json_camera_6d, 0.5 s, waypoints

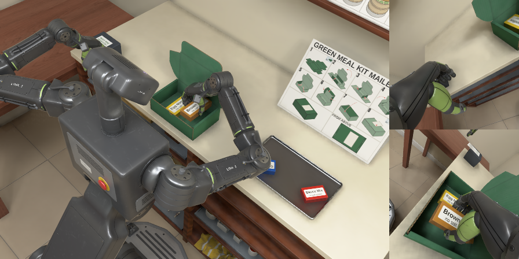R -5 -82 1590, -5 65 76, -74 -53 42, 49, tips 14 13 124, 21 77 125, 4 77 126, -13 77 121, -27 72 109. L -388 -260 1624, -4 65 75, -66 55 -51, 70, tips 15 -4 125, 21 -89 125, 4 -89 125, -13 -89 122, -27 -88 110. Base. Camera 2084, 5 -65 -76
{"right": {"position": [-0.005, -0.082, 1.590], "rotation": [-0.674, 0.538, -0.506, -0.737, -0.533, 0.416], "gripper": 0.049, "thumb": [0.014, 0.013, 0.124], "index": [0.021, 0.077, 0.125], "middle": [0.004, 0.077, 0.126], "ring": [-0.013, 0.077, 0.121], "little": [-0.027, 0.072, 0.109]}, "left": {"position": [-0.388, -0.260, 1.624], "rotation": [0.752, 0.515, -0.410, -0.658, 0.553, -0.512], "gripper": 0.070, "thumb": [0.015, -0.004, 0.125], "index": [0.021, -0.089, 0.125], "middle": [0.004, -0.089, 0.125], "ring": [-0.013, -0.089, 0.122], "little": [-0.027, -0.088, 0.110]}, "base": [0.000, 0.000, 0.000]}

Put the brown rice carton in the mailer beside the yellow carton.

{"right": {"position": [-0.006, -0.050, 1.633], "rotation": [-0.663, 0.548, -0.511, -0.747, -0.526, 0.406], "gripper": 0.034, "thumb": [0.015, 0.040, 0.119], "index": [0.020, 0.062, 0.123], "middle": [0.005, 0.067, 0.123], "ring": [-0.012, 0.075, 0.121], "little": [-0.027, 0.072, 0.109]}, "left": {"position": [-0.388, -0.260, 1.624], "rotation": [0.752, 0.516, -0.410, -0.658, 0.553, -0.511], "gripper": 0.070, "thumb": [0.015, -0.004, 0.125], "index": [0.021, -0.090, 0.125], "middle": [0.004, -0.089, 0.125], "ring": [-0.013, -0.090, 0.122], "little": [-0.028, -0.091, 0.108]}, "base": [0.000, 0.000, 0.000]}
